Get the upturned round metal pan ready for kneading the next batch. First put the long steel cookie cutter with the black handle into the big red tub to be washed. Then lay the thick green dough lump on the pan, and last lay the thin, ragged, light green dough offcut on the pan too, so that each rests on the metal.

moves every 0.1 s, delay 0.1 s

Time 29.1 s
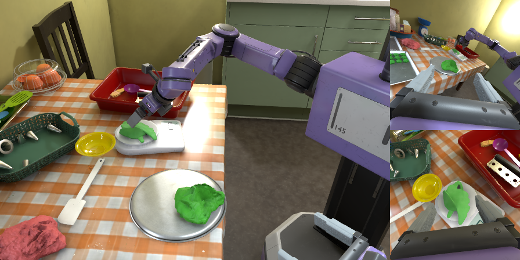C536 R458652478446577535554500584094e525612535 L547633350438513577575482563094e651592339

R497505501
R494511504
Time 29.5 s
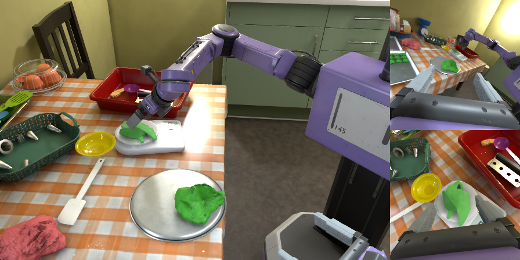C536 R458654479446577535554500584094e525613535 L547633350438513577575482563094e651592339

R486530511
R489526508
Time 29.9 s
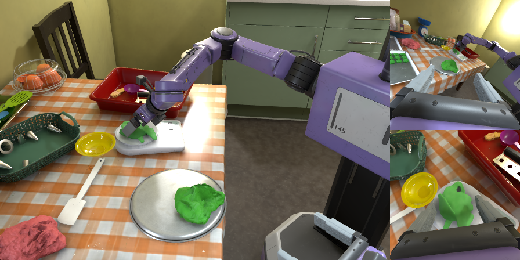C536 R452665482446577535554500584094e525615535 L547633350438514577575482563094e651592339

R498510502
R499505501
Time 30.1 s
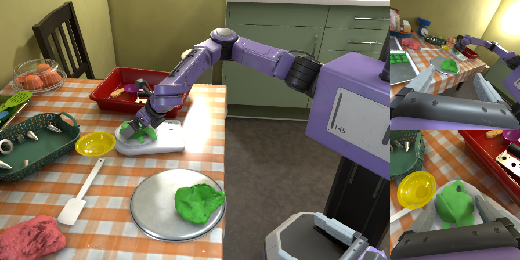C536 R452668483446577535554500584094e525616535 L547633350438513577575482563094e651592339

hold
R500501500500500500460
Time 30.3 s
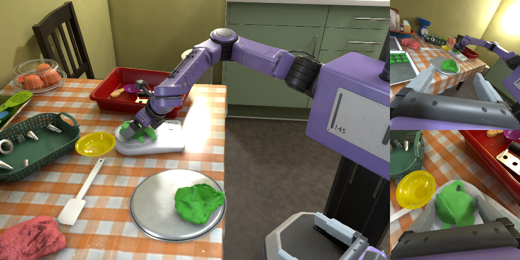C536 R452668483446577535554500584094e525617535 L547633350438513577575482563094e651592339

R500501500500500500460
R500501500500500500460
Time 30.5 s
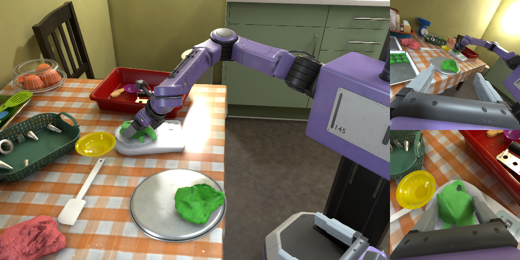C536 R452668483446577534554500584065e525617535 L547633350438513577575482563094e651592339

hold
hold
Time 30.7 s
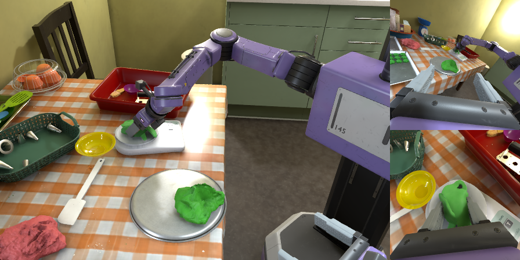C536 R452668483446577534554500584043e525617535 L547633350438513577575482563094e651592339

hold
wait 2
R499496500500500500497
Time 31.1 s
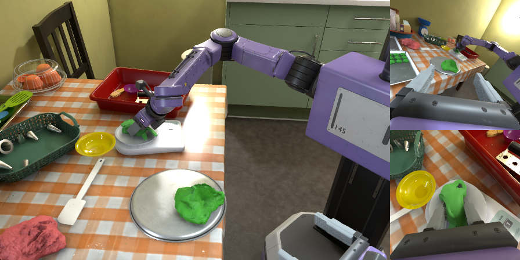C536 R452668483446577534554500584041e525617535 L547633350438513577575482563094e651592339

R499491500500500500496
R500482500
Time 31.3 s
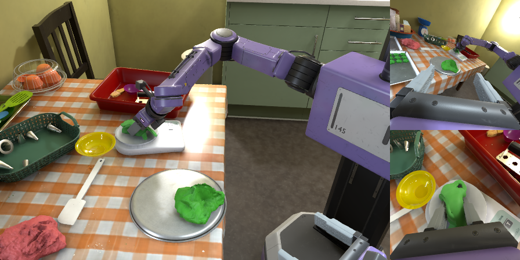C536 R452668483446577534554500584039e525617535 L547633350438513577575482563094e651592339

R501475499500500500497
R502469496
